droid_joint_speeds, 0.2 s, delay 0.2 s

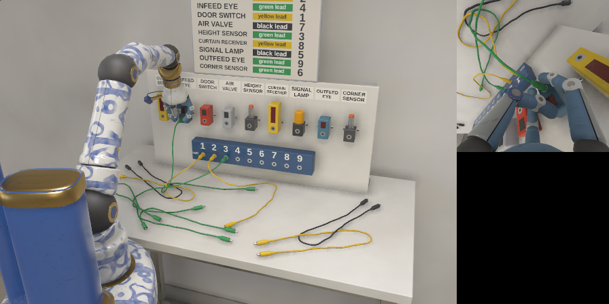R joints 13 30 -1 72 2 61 -7, 644 -136 222, 30 -4 -95, 94 -13 30, 29, tips 0 28 101, 17 9 146, -17 9 146. Torso joints 509. Base. Camera -869 -344 781, 91 2 -41, 2 -100 -2

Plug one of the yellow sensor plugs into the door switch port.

[0.00, -0.08, 0.00, 0.06, 0.00, 0.02, 0.00, 0.80, 0.000, 0.000, 0.000, 0.000, 0.000, 0.000, 0.000, 0.000, 0.000, 0.000, 0.000, 0.000, 0.00]
